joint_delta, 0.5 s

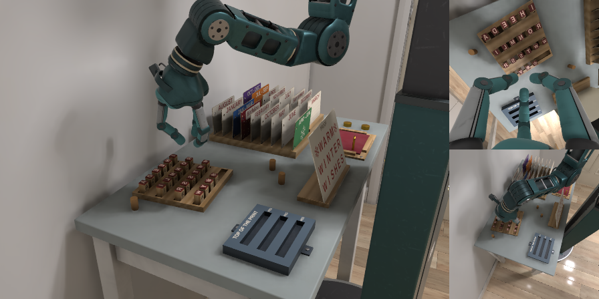R joints -68 6 104 -21 -83 -166, 271 301 152, 7 -24 -97, -69 -72 12, 24, tips 0 -21 152, 18 10 153, -18 10 153. Torso joints 825. Base. Camera -238 854 472, 55 -72 -43, -80 -60 -1

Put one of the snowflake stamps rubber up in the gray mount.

R464479323415597587501i500500500m500500500 B500500500
